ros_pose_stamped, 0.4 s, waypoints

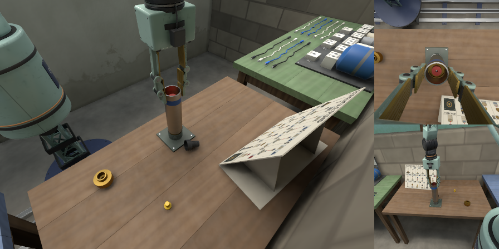R 406 -511 235, 0 0 -100, 99 -14 0, 59. Camera 136 -888 584, 44 50 -74, 75 -67 0
pose: {position: {x: 0.4059, y: -0.5107, z: 0.2353}, orientation: {x: -0.753, y: -0.658, z: 0.000, w: 0.001}}
gripper: {position: 0.0588}

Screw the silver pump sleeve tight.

pose: {position: {x: 0.4066, y: -0.5104, z: 0.2342}, orientation: {x: -0.928, y: -0.374, z: 0.000, w: 0.001}}
gripper: {position: 0.0500}
